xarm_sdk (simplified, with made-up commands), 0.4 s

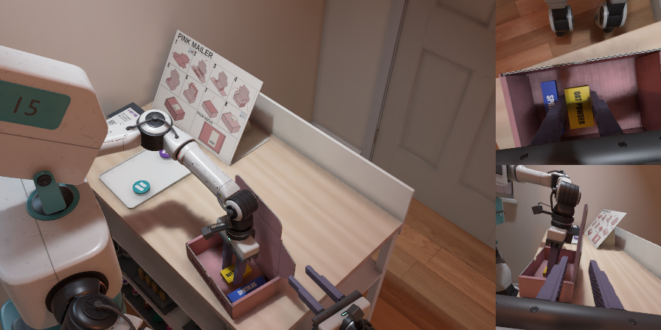R 524 -231 171, -8 99 -14, 100 8 0, 40. L 425 -60 36, -13 -1 -99, -8 100 0, 44. Base. Camera 62 -797 1274, 34 61 -71, 87 -49 0
right.set_servo_cartesian([523.5, -231.2, 171.2, -179.2, -81.8, 93.9])
right.set_gripper_position(263)
left.set_servo_cartesian([425.1, -59.8, 36.0, 179.9, -7.2, -175.6])
left.set_gripper_position(289)
base.move(0.0, 0.0, 0.0)

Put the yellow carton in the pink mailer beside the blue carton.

right.set_servo_cartesian([523.4, -230.9, 171.3, -179.3, -81.8, 94.0])
left.set_servo_cartesian([425.9, -58.6, 21.3, 179.9, -7.0, -175.3])
left.set_gripper_position(356)
